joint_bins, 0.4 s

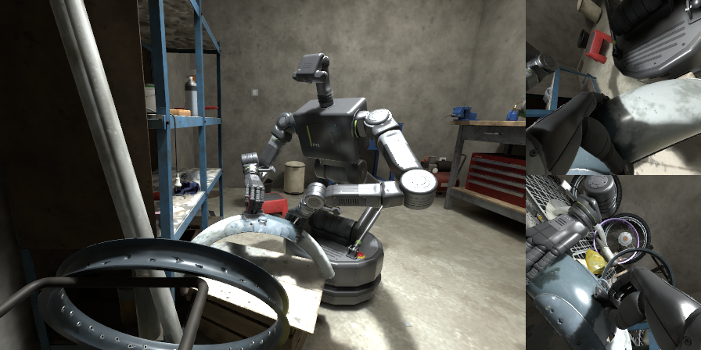R joints 40 26 -26 121 -136 67 153, 528 -69 533, 28 12 -95, 43 87 24, 23, tips 15 27 124, 21 64 125, 4 66 125, -13 67 122, -28 67 110. L joints 72 40 -81 109 -102 54 94, 423 42 423, 32 -21 -92, 72 69 9, 96, tips 15 20 118, 21 -111 121, 4 -112 122, -12 -112 118, -28 -107 101. Torso joints 29. Camera 1162 565 869, -71 -67 -22, -69 72 2

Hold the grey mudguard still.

130 128 129 129 129 131 130 81 128 129 128 128 128 128 128 128 128 128 129 128 128 130 128 128 128 128 128 128 128 128 255 128 128 128 128 128 128 128 128 128 128 128 128 128 128 128 128
